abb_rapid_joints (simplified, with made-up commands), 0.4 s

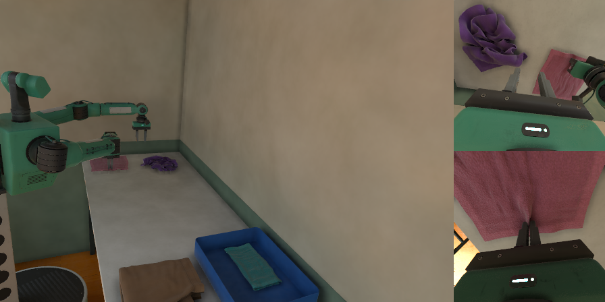R joints 81 -21 -99 41 -91 80 0, 620 228 16, -1 0 -100, 89 -45 0, 4. L joints 96 11 -94 40 96 -92 -85, 803 151 200, 0 0 -100, -92 39 0, 40. Torso joints 594. Base. Camera -458 -1585 889, 74 59 -32, 65 -76 11
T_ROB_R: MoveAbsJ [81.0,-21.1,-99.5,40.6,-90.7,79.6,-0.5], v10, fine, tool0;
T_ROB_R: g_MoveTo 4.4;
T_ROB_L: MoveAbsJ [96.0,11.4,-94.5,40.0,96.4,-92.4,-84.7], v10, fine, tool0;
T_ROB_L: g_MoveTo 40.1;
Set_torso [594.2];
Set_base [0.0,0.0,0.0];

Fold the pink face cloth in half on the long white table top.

T_ROB_R: MoveAbsJ [81.8,-18.9,-99.5,45.0,-90.9,79.3,2.1], v50, fine, tool0;
T_ROB_R: g_MoveTo 0.0;
T_ROB_L: MoveAbsJ [96.1,12.4,-94.4,41.9,96.4,-92.3,-83.8], v20, fine, tool0;
Set_base [0.0,0.1,0.0];
